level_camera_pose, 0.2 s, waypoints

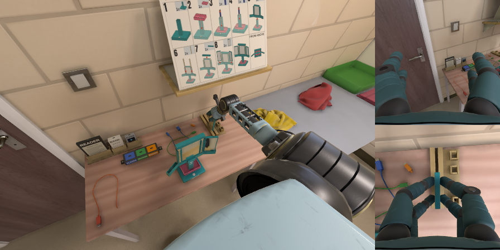R 151 656 620, -17 88 44, 94 0 35, 5, tips 19 -10 132, 19 10 132, -19 11 132, -19 -11 131. L -509 299 -124, -11 7 99, 98 16 10, 112, tips 19 66 131, 19 -66 131, -19 -66 131, -19 66 131. Base. Head -39 50. Camera 776, 0 76 65, 100 0 0
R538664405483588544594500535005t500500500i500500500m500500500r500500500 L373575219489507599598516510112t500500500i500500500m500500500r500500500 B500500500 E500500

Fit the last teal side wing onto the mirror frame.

R538664405483588544594500535000t500518490i500473484m500473484r500525485
